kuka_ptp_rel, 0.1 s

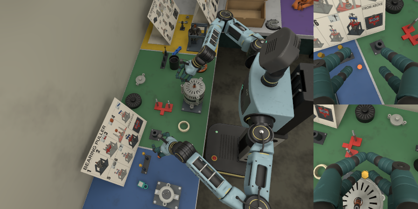R joints 90 52 -80 135 -118 83 -21, 459 -107 245, 59 15 -79, 24 -97 0, 0, tips 19 -5 131, 19 8 130, -19 12 131, -19 -15 131. L joints 80 91 -75 126 -95 53 -78, 494 299 236, 61 -28 -74, -42 -91 0, 47, tips 19 32 131, 19 -32 131, -19 -32 131, -19 32 131. Torso joints 706. Base. Camera 333 563 1198, 21 -43 -88, -97 -22 -12

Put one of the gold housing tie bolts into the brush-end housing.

R: PTP_REL {A1 -1.35, A2 0.11, A3 -1.12, A4 0.14, A5 -2.21, A6 -0.86, A7 0.47}
